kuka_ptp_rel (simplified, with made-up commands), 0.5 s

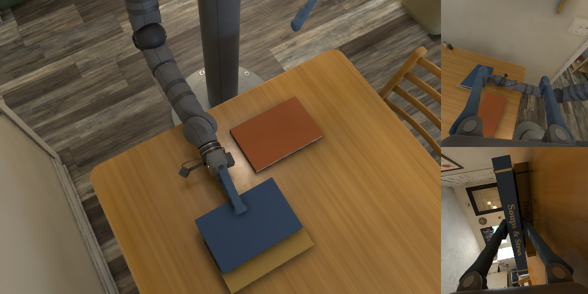R joints 17 4 -18 72 -26 -8 129, 737 -124 797, 97 20 -13, -13 -3 -99, 24. L joints 51 43 -30 140 -127 78 -6, 428 26 1182, 40 -83 -40, -90 -43 0, 124. Camera 994 -210 1806, -40 7 -91, 24 97 -3

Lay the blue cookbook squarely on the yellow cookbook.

R: PTP_REL {A1 0.03, A2 0.07, A3 -0.14, A4 -0.09, A5 0.33, A6 -0.04, A7 0.07}
R: GRIP(0.8)
